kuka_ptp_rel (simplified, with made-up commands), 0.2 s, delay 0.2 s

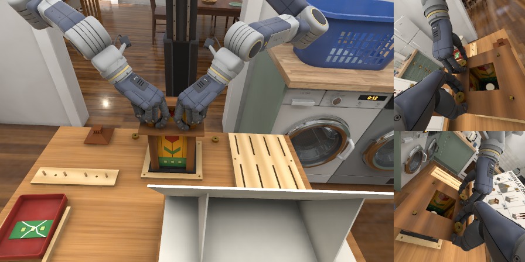R joints 37 62 -87 80 85 -59 -42, 502 -54 187, 1 -1 -100, 21 98 -1, 30, tips 15 24 124, 24 69 125, 6 70 125, -10 41 64, -21 40 58. L joints 40 58 -86 87 69 -57 -20, 501 57 187, -1 0 -100, -47 88 1, 30, tips 16 -24 124, 23 -69 125, 6 -69 125, -10 -40 61, -22 -40 55. Torso joints 756. Base. Camera 973 46 577, -74 4 -67, 0 100 6

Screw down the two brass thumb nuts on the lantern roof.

R: PTP_REL {A1 -8.68, A2 2.52, A3 2.62, A4 -12.29, A5 4.57, A6 -12.67, A7 -21.16}
R: GRIP(23.7)
R: SET_thumb({thumb_x 0.1, thumb_y 3.4, thumb_z -0.1})
R: SET_index({index_x 0.0, index_y -2.6, index_z 0.0})
R: SET_middle({middle_x 0.0, middle_y -4.6, middle_z 0.0})
R: SET_little({little_x -0.2, little_y -1.1, little_z 0.6})
L: PTP_REL {A1 -3.55, A2 -5.38, A3 1.78, A4 3.93, A5 -19.96, A6 -10.22, A7 25.68}
L: GRIP(23.9)
L: SET_thumb({thumb_x -0.3, thumb_y -4.3, thumb_z 0.0})
L: SET_index({index_x 0.0, index_y 3.3, index_z 0.0})
L: SET_middle({middle_x 0.5, middle_y 3.5, middle_z 0.0})
L: SET_ring({ring_x 0.3, ring_y 0.1, ring_z 1.6})
L: SET_little({little_x 0.2, little_y 0.4, little_z 2.0})
